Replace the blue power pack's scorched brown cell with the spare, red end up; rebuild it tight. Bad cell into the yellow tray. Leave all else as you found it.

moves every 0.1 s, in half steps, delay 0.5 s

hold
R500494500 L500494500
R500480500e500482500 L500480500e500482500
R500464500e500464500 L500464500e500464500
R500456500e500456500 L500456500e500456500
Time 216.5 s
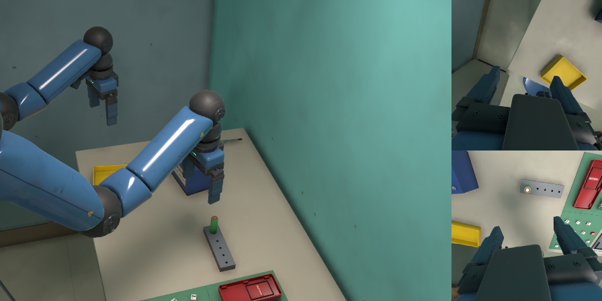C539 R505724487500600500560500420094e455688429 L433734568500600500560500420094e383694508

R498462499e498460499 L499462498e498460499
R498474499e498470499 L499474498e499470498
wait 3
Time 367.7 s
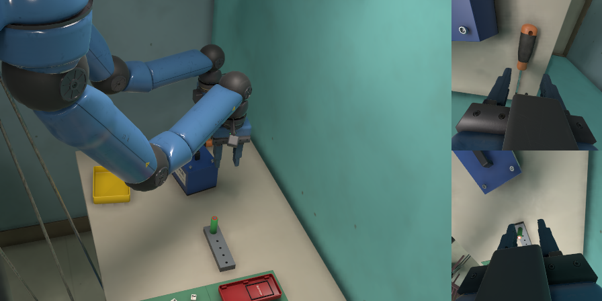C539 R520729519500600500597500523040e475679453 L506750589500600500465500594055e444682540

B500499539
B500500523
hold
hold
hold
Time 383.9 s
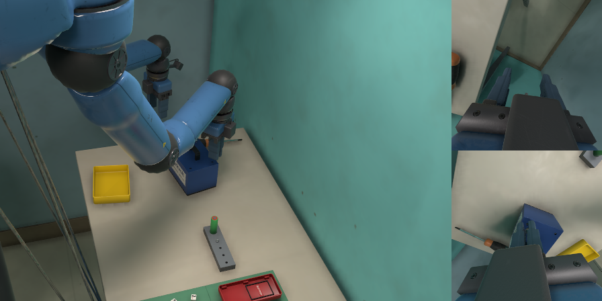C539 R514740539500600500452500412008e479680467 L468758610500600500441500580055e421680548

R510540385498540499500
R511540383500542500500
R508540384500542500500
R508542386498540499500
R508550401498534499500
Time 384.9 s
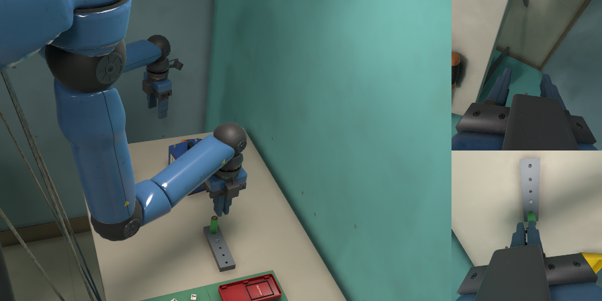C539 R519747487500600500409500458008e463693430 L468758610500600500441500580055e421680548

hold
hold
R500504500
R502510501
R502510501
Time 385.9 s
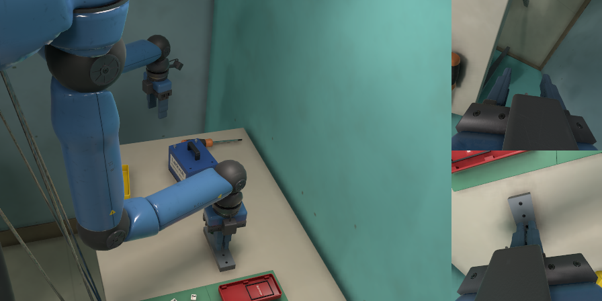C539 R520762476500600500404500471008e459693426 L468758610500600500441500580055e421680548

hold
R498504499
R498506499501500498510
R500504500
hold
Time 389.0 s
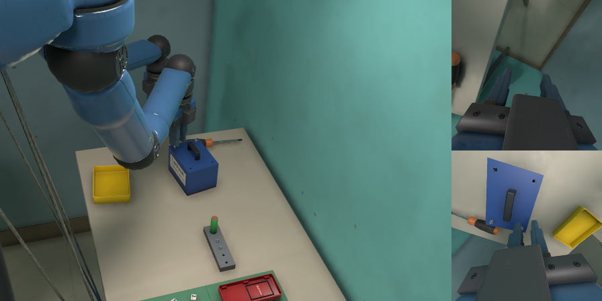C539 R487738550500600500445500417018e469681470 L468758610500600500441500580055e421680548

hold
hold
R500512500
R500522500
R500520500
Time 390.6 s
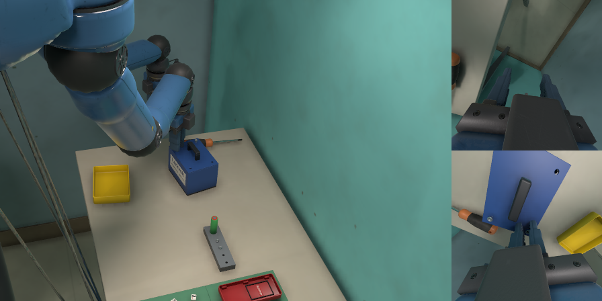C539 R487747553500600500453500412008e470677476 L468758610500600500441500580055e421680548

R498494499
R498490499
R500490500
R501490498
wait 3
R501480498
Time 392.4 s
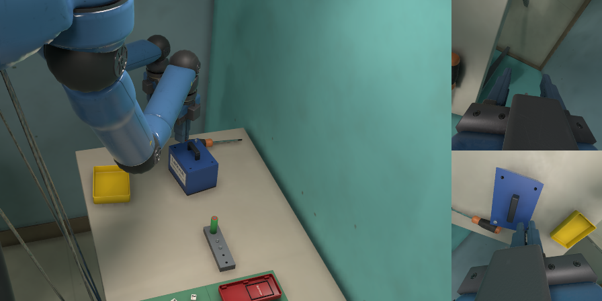C539 R491733543500600500444500417008e470682468 L468758610500600500441500580055e421680548

R544530390498530499500
R544528390498530499500
R545528392498530499500
R545528392498528499500
R543530393499528498500
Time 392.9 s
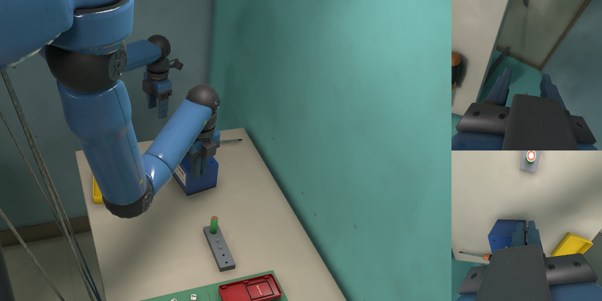C539 R504739513500600501424500435008e468691445 L468758610500600500441500580055e421680548

R537542408499526498500
R529554429498520499500
R517558459500510500500
R508552486 L500500500
R502530499
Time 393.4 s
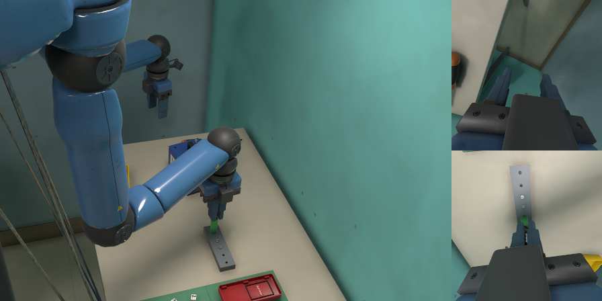C539 R517747484499600500409500459008e461693428 L468758610500600500441500580055e421680548

hold
R499500502
hold
R500502500
R500506500
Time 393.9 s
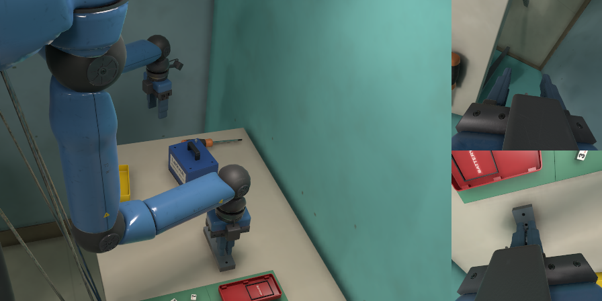C539 R522761470499600500404500471008e457693424 L468758610500600500441500580055e421680548

R500510500
R500510500
R500508500
R500508500
R500506500
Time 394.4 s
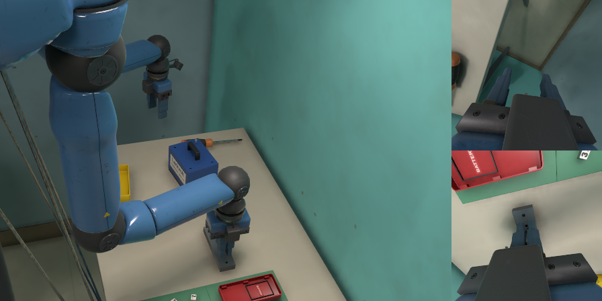C539 R522762471500600500404500471008e457693424 L468758610500600500441500580055e421680548

R500504500
hold
hold
R501500498
R501496498
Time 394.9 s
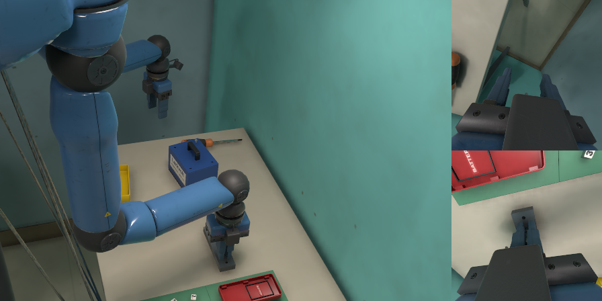C539 R522764471500600500404500471008e458693425 L468758610500600500441500580055e421680548

R501490498
R501486498
R499488498
R499490498
hold
hold
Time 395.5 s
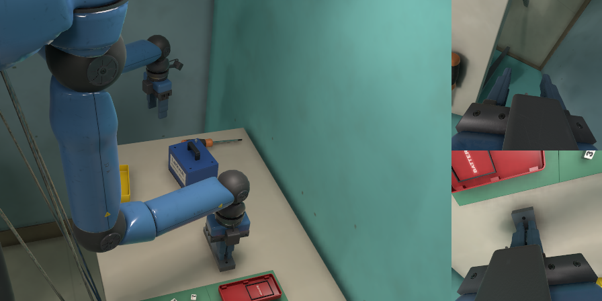C539 R522764471500600500404500471008e458693425 L468758610500600500441500580055e421680548

hold
hold
hold
R501504502
R503510505
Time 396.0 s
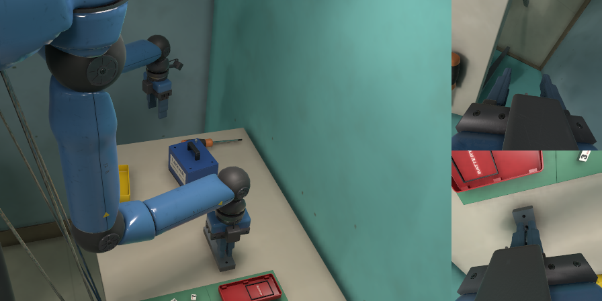C539 R522761470500600500404500470008e457693424 L468758610500600500441500580055e421680548

R501512504
R499508502
R500508500
R501508498
hold
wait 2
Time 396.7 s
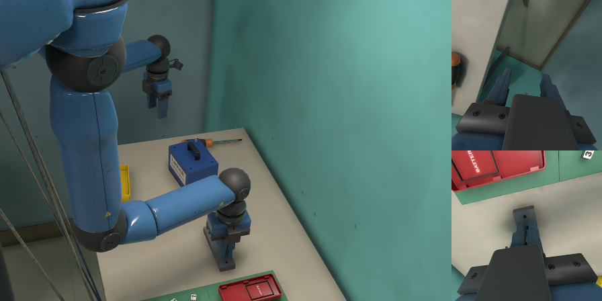C539 R522763471500600500404500471008e458693425 L468758610500600500441500580055e421680548

R500504500
R500506500500500500510
R500504500
hold
hold
R500496500
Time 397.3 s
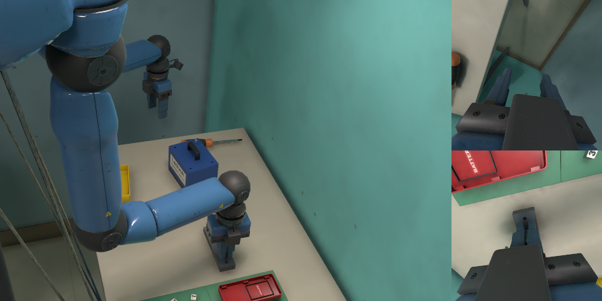C539 R523765471500600500404500471008e458693425 L468758610500600500441500580055e421680548

R499478502
R497458505
R494436521500496500500
R491424541500490500500
R486432567500486500500
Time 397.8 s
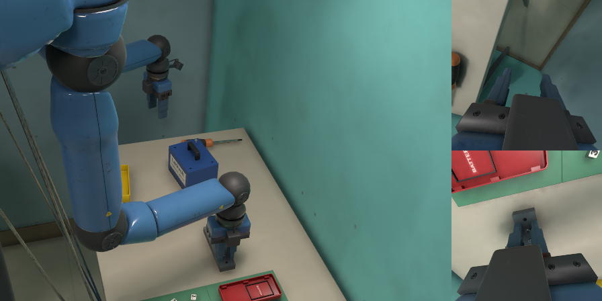C539 R523766471500600500404500471018e458693425 L468758610500600500441500580055e421680548

R481448588498482499500 L500500500
R477462608500476500500
R475472618499474502500
R474476619499474502500
R474476619502474501500
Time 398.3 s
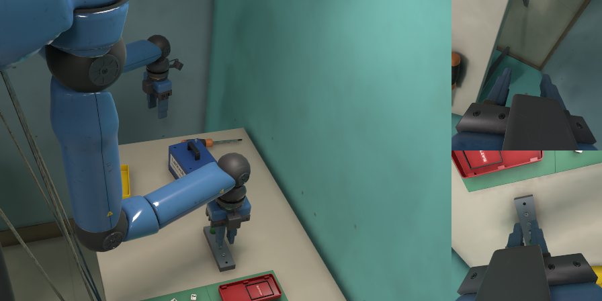C539 R521752476500600500406500467018e459693426 L468758610500600500441500580055e421680548

R474474621502474501500
R474474621502474501500
R474474619502474501500
R474474619500472500500
R474476619500472500500
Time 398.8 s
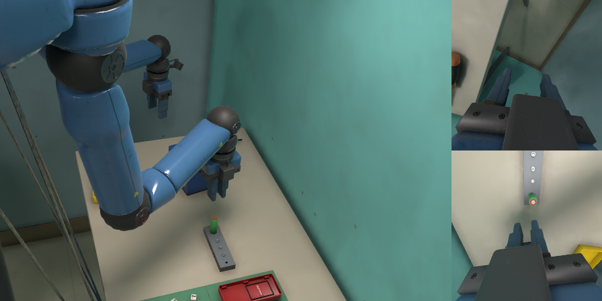C539 R515742504500600499415500448018e469692440 L468758610500600500441500580055e421680548

R475480616502474501500
R479502596502474501500
R484526574502474501500
R493544544502480501500
R497550518502484501500
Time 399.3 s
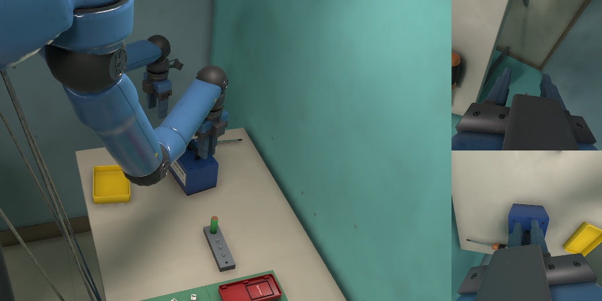C539 R507735537500600499431500428018e475683464 L468758610500600500441500580055e421680548

R499534502
hold
R501502498
R501502498500500500500
hold
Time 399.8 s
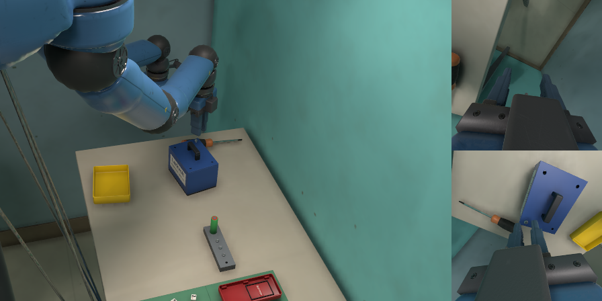C539 R502738561500600499450500414018e477667486 L468758610500600500441500580055e421680548

hold
R502512501
R502522501
R500518500
R500510500
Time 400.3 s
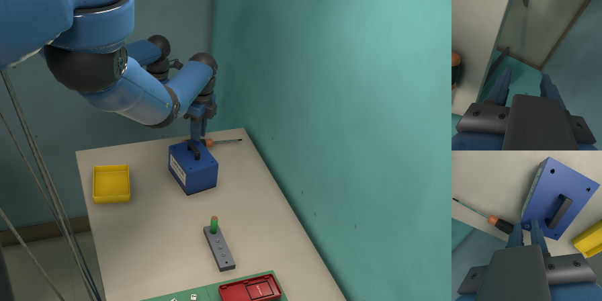C539 R501743561500600500453500412018e478666487 L468758610500600500441500580055e421680548

hold
R500502500
R500500500500500500482
hold
hold
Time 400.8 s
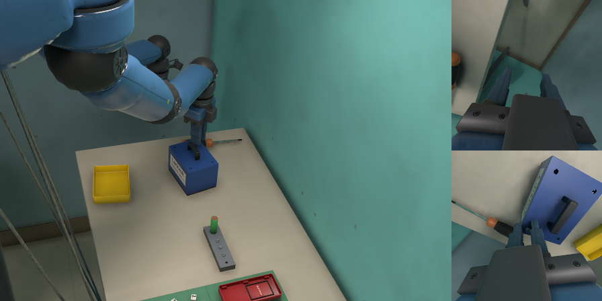C539 R502746561500600500453500412018e478664488 L468758610500600500441500580055e421680548

hold
hold
hold
hold
hold
R500496500
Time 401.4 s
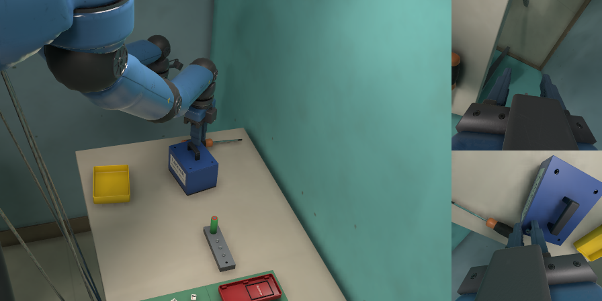C539 R502747562500600500453500412018e479664489 L468758610500600500441500580055e421680548

R500492500
R500488500
R501488498
hold
R500498500
hold
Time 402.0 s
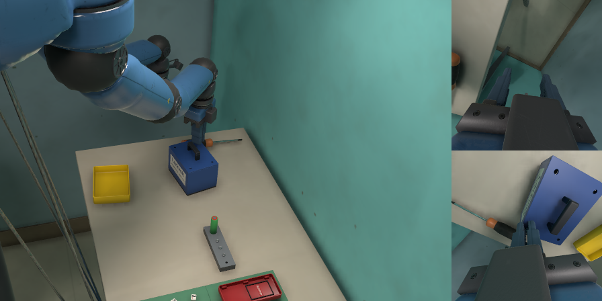C539 R502746561500600500453500412008e479664489 L468758610500600500441500580055e421680548

hold
R501480498
R502460494500502500500
R507450481500506500500
R514450464500512500500
R524468442500518500500
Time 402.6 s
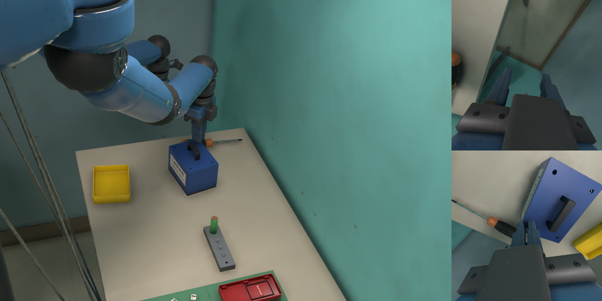C539 R502745561500600500453500412008e478665488 L468758610500600500441500580055e421680548

R531492423500524500500
R535514408498528499500
R537526400498530499500
R535530393500530500500
R531530392500528500500
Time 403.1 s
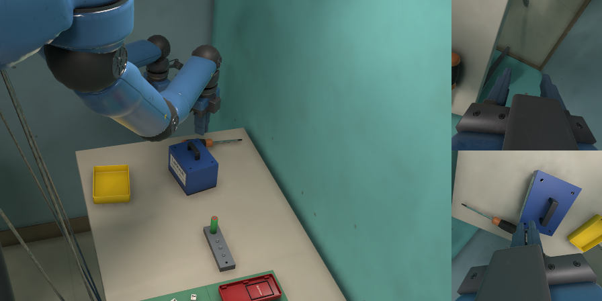C539 R504734556500600501447501415008e478671482 L468758610500600500441500580055e421680548

R527530391498526499500
R525530391498526499500
R523528392500526500500
R521528392500524500500
R517526389498522499500
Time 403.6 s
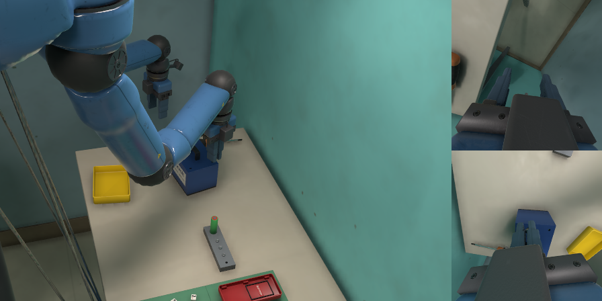C539 R514739530500600501427501432008e477684461 L468758610500600500441500580055e421680548

R513526388498520499500
R511526389498520499500
R509526389498520499500
R506530392500518500500
R504534406500514500500
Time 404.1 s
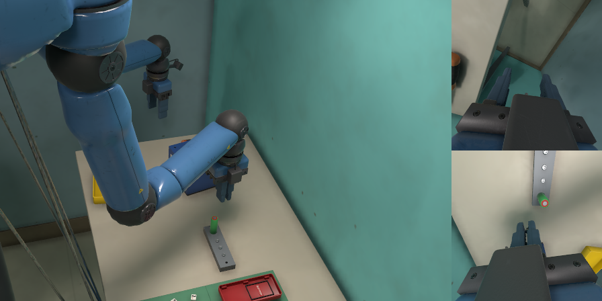C539 R521747500500600501413500451008e470691440 L468758610500600500441500580055e421680548

R503540443498508499500
R503540480498504499500
R501526498
hold
R500500500
